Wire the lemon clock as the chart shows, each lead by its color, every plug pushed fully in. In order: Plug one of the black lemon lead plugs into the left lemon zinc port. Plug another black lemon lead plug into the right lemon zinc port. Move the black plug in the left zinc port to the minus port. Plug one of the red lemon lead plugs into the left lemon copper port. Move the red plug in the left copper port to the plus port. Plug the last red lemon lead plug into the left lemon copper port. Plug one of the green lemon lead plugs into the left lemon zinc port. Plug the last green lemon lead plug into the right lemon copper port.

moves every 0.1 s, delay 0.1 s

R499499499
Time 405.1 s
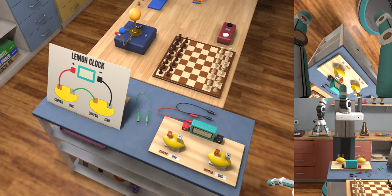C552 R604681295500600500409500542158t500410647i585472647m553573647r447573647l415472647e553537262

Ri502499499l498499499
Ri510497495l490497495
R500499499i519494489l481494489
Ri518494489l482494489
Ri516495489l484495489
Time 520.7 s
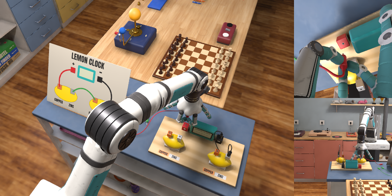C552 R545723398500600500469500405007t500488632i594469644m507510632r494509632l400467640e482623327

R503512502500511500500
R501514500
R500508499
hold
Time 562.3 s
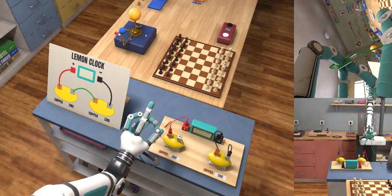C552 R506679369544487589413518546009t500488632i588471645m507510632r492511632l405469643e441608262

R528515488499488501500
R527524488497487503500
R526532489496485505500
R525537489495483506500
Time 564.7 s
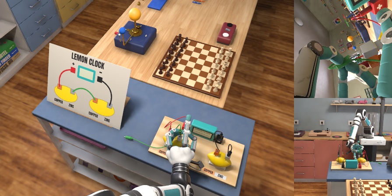C552 R534713377507500600401509507009t500488632i588471645m507509631r492511632l405469643e478633277

hold
hold
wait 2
R499499499500500499500
R498501499500500498500
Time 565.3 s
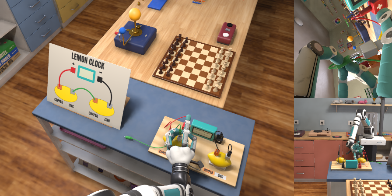C552 R534713377507500600401509507009t500488632i588471645m507510632r492511632l405469643e478633278

R498504499501500497500
R498505499
R499505499t500513491m499485489
R499504499
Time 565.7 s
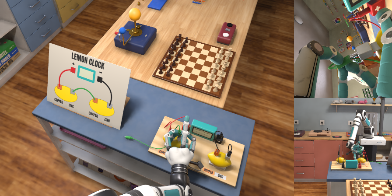C552 R533715377507499600401512507009t500488632i588471645m507510632r492511632l405469643e479634278

R500504499500500501500
R500505499500500502500
R500506499500500503500
R500507499
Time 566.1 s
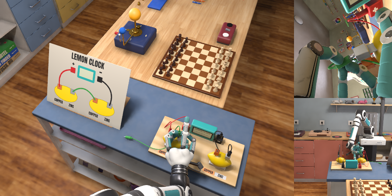C552 R534716377507499600401510507009t500488632i587469645m507510632r492510632l405469643e480635279

R499499499500500500500
R498497500500500500500
R498496500
hold
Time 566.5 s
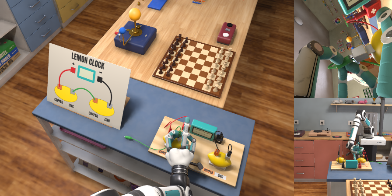C552 R534717377507500600401510507009t500488632i589469644m508510632r492510632l405469643e480635279

hold
hold
R498498500500500502500
R498500500
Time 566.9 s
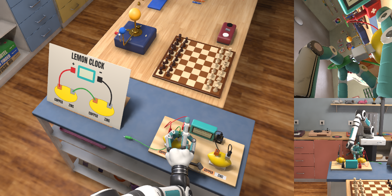C552 R534717377507500600401510507009t500488632i589469644m508510632r492510632l405469643e480635279

R497502501500500503500
R498505501500500503500
R498507500500500503500
R497509500500500503500m500485488r503488490
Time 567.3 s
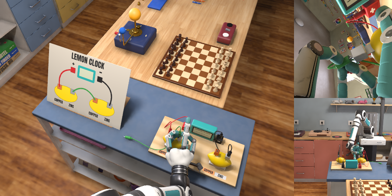C552 R534717377507499600401508507009t500487632i588467644m507510632r491510632l405469643e480636279

R497511500
R497512500t500514488m494490490r509490489
R497513500
R496514500
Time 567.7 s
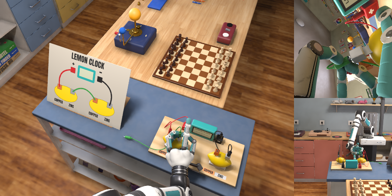C552 R534718377507499600400507507009t500488632i589469644m505510631r491510632l405469643e481637279

R496513500
hold
hold
hold
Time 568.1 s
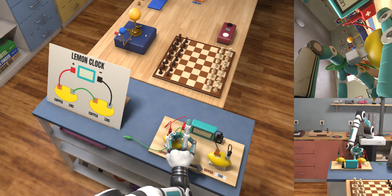C552 R535720377507499600400506507008t500488631i589471645m503510631r491510632l405469643e481638280

hold
R497502500t500513490m497490492r508491491
R497496500500500501500t500510493m498493494r506493494l496499498
R498495500t500503498m499497498r502497498l499500499
Rt500499500m499500500r499500500l501500500
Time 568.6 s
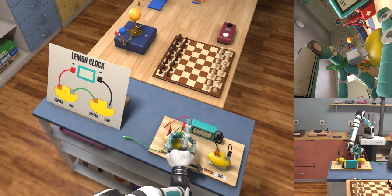C552 R535719377507500600400505507008t500488631i589471645m505510631r492510632l405469643e481637279

Rm499501500r498500500l501500501
R498496500m499500500r499500500
R498493499t500501499m499500499
R498491497t500499500i504499498m502502500r499501500l498499499
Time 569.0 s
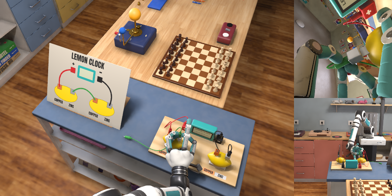C552 R534719377507499600400505507012t500485632i589470644m505511632r491511632l404469643e481636279

R498489492t500495499i505499498m504505500r497504500l496499498
R498487487t500498500i507499496m503502501r499502500l493498495
R498487481t500496500i508499496m504504500r498504500l493498495
R498487478t500496500i513497491m504504500r498504500l491497493
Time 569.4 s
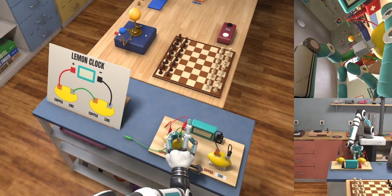C552 R534715374507499600400505507018t500482632i596468641m508514632r489513632l401468641e479634277

R496488480500500501500t500496500i512497492m504504500l491497493
R493490485499500503500t500498501i509497493m503502501l493497494
R488493493497503510500i506498496l494498495
R483497500494506519500i504498497m501500501l496499496
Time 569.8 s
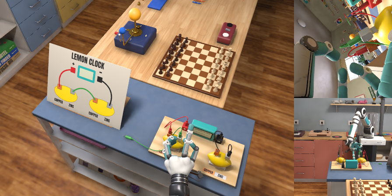C552 R532710366507500600400503507027t500478632i609465633m512518632r487517632l391465633e476628272

R479499505492509528500r500501500
R478499507491511533500l498499498
R478499507492514536500l496499496
R479500507493516537500i501500499l496499496
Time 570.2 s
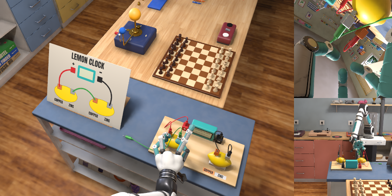C552 R524710368517514597408467521028t500478633i612463630m513518633r487518632l390465632e465619270

R480501508494518537500l498499498
R482500508495520537500l498499497
R483500507497522537500
R483500506499523536500i502499498l498499498
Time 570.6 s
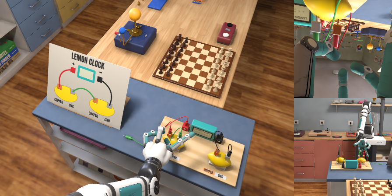C552 R516711371528535589447428545028t500478633i611464631m513518633r487518632l389464631e452612267

R484500507500524534500l498499498
R485500507500525534500
R486500506500525534500i501500499
R486499506501526533500
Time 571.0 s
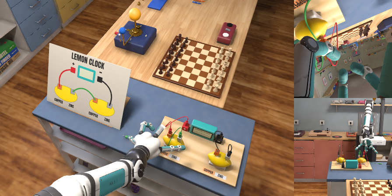C552 R509713374536554576516416552028t500478633i613463629m513518633r487518632l388463630e443609266

R486500506502528531500
R487500506502529530500
R487500506501528526500i502499498
R488501505501526523500
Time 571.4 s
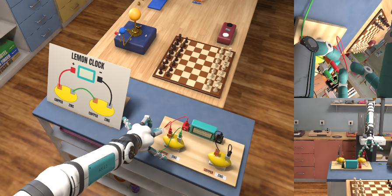C552 R504713377537567564564431535028t500478633i611464631m513518633r487518632l387463629e440609267

R489501504502527521500
R488500505502531522500i501500499
R487500506501534523500
R487500507501536523500
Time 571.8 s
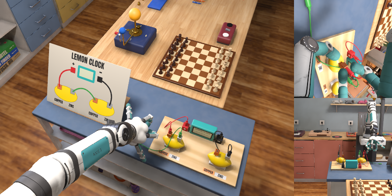C552 R499714379537578551591457500028t500478633i613463629m513518633r487518632l387463629e439610270

R487501507501536523500
R487500506501536522500
R486501506500537521500i502499498
R486501507498537520500
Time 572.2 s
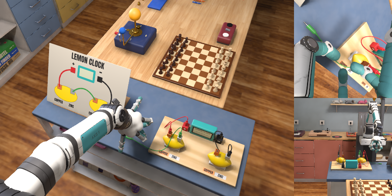C552 R493715382531589533586489450028t500478633i611464631m513518633r487518632l387463629e439613277

R486502508497537519500
R485502508496538518500i501500499
R484503507495537517500
R484505508494535516500
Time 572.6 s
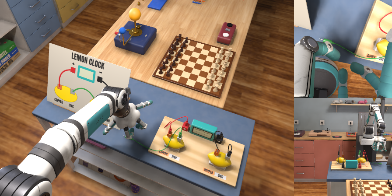C552 R485716385516598514539506408028t500478633i613463629m513518633r487518632l387463629e442620288

R484507508494531514500
R485509507494524511500
R489512504495516507500i502499498
R494515501498508503500
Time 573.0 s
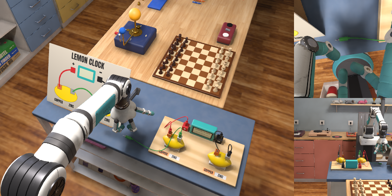C552 R479720389502600502501502400028t500478633i611464631m513518633r487518632l387463629e444626295

R498513500500502501500
R500506499i500500499
hold
hold
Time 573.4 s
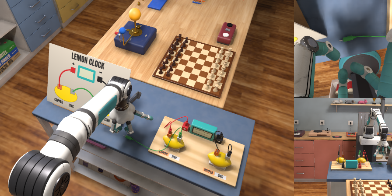C552 R477725389499600500494500400028t500478633i613463629m513518633r487518632l387463629e445629298

Ri503499497
Ri504499496
R501499499i504499496
R502499498i504499496
hold
Ri504499496
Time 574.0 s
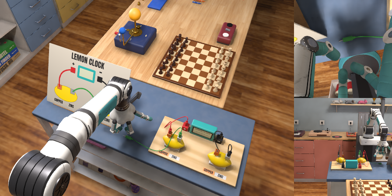C552 R477725389499600500494500400028t500478633i610465632m513518633r487518632l387463629e445629298

hold
hold
R501506498t500498500i504498496m501501500r499501501
R502513498
R504521497i503499497r499501500
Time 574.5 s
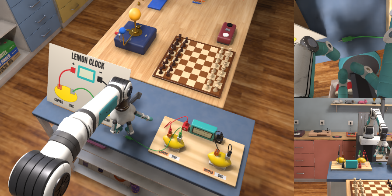C552 R477726389499600500494500400028t500478633i611464631m513518633r487518632l387463629e445629298

R505526496500501500500i500500499
R505531495500501499500
R504534495i501500499
R503531497i502499498
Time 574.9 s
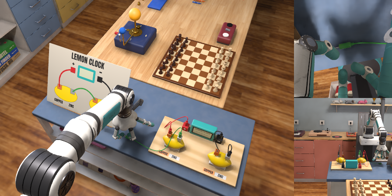C552 R479737388499600500493500400031t500476633i610464631m513519633r486519632l387463629e447632301

R502525498i502499498
R501517498i504499496
R500511498
R500505499
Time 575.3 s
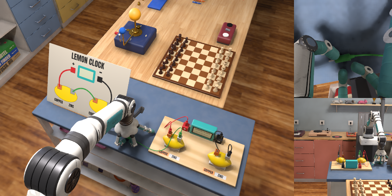C552 R480749387500600500493500400031t500476633i610464632m513519633r486519632l387463629e448636304

hold
hold
Rt500502500i502499498m499498500r501499500
Rt500505500m497496500r503496500
Rt500505500m497496500
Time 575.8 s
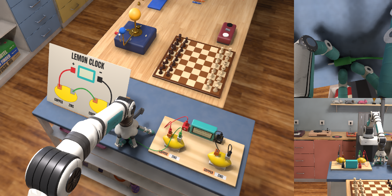C552 R480750387500600500493500400030t500477633i611464631m513518633r486519632l387463629e449637304

Rt500505500m497496500r503496500
Rt500505500m497496500r503496500
Rt500505500m497496500r503496500
Rt500505500m497495500r503496500
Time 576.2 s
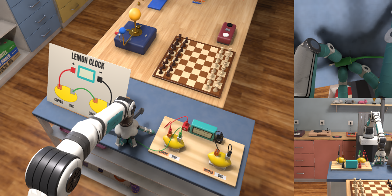C552 R480750387500600500493500400019t500483633i611464631m510514633r489514633l387463629e449637304

Rt500500499m498497499r503496500
Rm500500499r503496500
Rt500503498i501500499m499498498r501499499l501501501
Ri499500501r500500499l503501503
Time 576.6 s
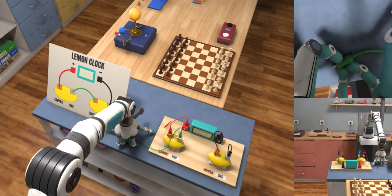C552 R480750387500600500493500400012t500484633i611464631m508511633r493510633l387463629e449637304

R501501499l504502504
R501502499i499500501l504501504
R500503499t500502499r500499499l502501502
R500504498i499501501
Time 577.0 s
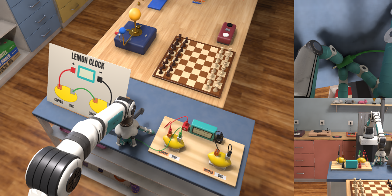C552 R480751387500600500493500400012t500486633i610464632m508511633r492511633l391465633e449637304

hold
hold
Rt500503499m499497499r500498499
R500502498t500507496i498500502m497493496r503494496l501500501
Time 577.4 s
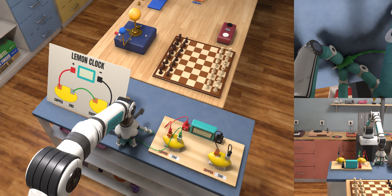C552 R480751387500600500493500400011t500486632i609465632m508511632r492511632l391465633e449637304

R500498498t500512491i496501503m494489492r506491492l503501502
R500494498t500515489i494502505m493488490r507489491l505502504
Ri494502505m493488490l506502505
R500497499i496501503r506489491l506502505
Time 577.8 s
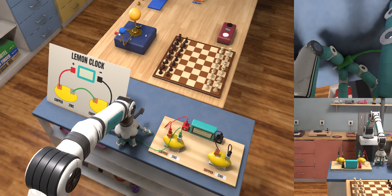C552 R480750387500600500493500400009t500488632i604466637m507510632r493511631l395466636e449637304

Ri497501502l506502504
Rt500513489l503501502
R500498499
R500491499i496501503l505501503
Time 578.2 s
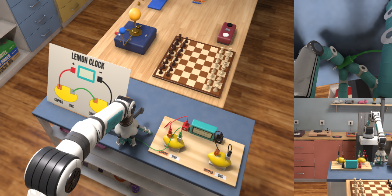C552 R480749387500600500493500400009t500488632i602467639m507510632r493511632l399467639e448636304

R501482499
R503471498502500499500
R505464496504499498500i500500499l504501502
R509454493509497496500
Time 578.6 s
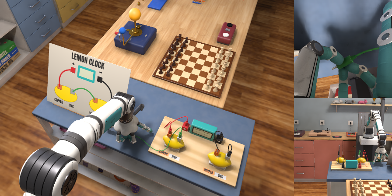C552 R480741387501600502493502400009t500488632i598468641m507510632r493511632l403468642e448633301

R514448490513496493500
R518443488516495490500m494487489l503501502
R521442487517493488500
R522441486518492487500
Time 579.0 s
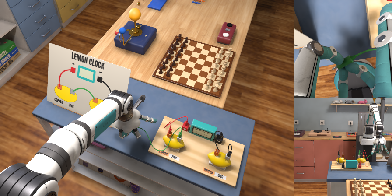C552 R487718384512597522502522402009t500488632i595469643m507510632r493511631l407469644e443619286

R522441486519492485500
R522442485520492483500l499500499
R522443486520492481500
R524444486519493479500
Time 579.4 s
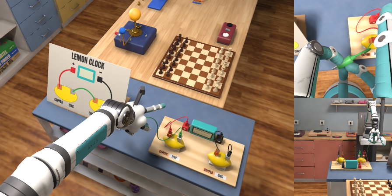C552 R497693378529581550521546414009t500488632i595469643m507510632r493511631l408470644e436607264

R527446487518494478500r505488490l502501501
R537453488516495477500
R546463489514497476500
R550478492511499478500
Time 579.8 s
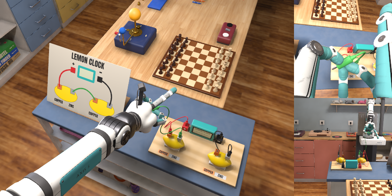C552 R513669374549549572548553431009t500488632i595469643m507510632r493510631l409471645e430604248

R551490494508500481500
R556495494506502480500
R561497494505503479500
R563503493504503478500
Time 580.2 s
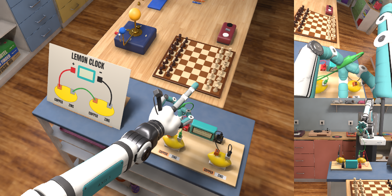C552 R533665372559529575561545434009t500488632i595469643m507510632r493510631l410471645e435605253

R562512491503503479500
R554525488502502481500
R543539485500502484500t500514489m492488490r507489491l501500500
R532551483498502487500
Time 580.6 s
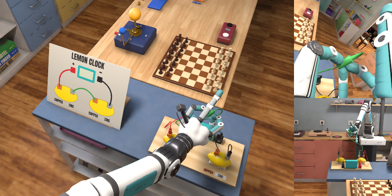C552 R558672368567509574570527434009t500488632i595469643m507510632r493510631l410471645e450610263

R523556482497502489500
R518557483497501492500
R516554485497501494500
R514548491498500495500
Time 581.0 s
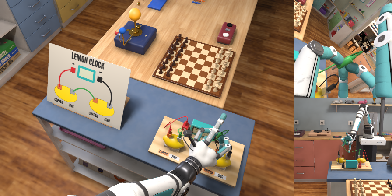C552 R569699360569502572571513431008t500488632i595469643m506510632r493510632l411470645e469623273

R512540498499500496500
R508531502
R504522502
R502513501
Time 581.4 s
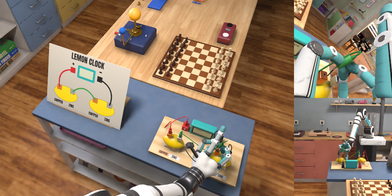C552 R572713360569500572572510431008t500488632i595469643m506510632r493510632l411469645e478633278

R501505500
hold
R499499499
hold
hold
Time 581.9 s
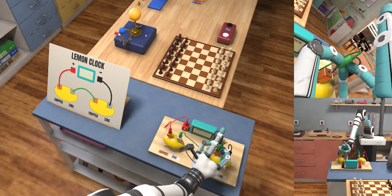C552 R573715360569501572572510431008t500488632i595469643m506510632r493510632l412469645e479634278

hold
R499499499
hold
R499499500
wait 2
R499499499500500499500
R499501498499500498500
R499503497499500498500
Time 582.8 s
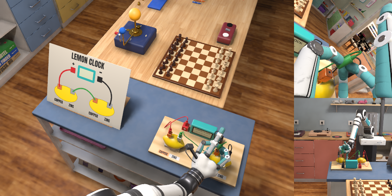C552 R572715360569500572572509431008t500488632i595469643m506510632r493510632l412470645e478634278

R499503497
R499502498500500499500
R500503499
R500504499
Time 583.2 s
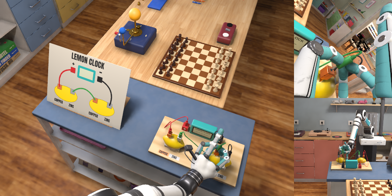C552 R572716360569499572572508431008t500488632i595469643m506510632r493510632l413469646e479635279

R500505499
R500505499499500499500
R500506499
R499506499499500499500
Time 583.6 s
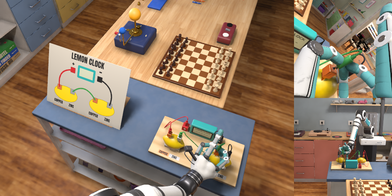C552 R572718360569499572572508431008t500488632i595469643m507510632r494511632l413468646e480636279

R499506499499500498500
R499506499498500498500
R500505499
hold
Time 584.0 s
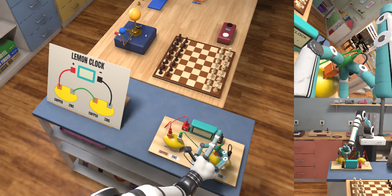C552 R572719360569499572572506431008t500488632i595469643m507510632r494511632l413468645e481637280

hold
hold
hold
R499505499
R499506499
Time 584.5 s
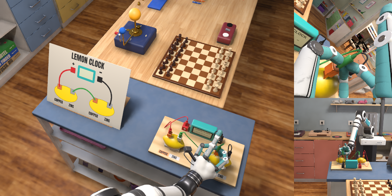C552 R572719360569499572572506431008t500488632i595469643m507510632r494511632l413468645e481637280

R500509498
R500510498
R500512498
R500513499
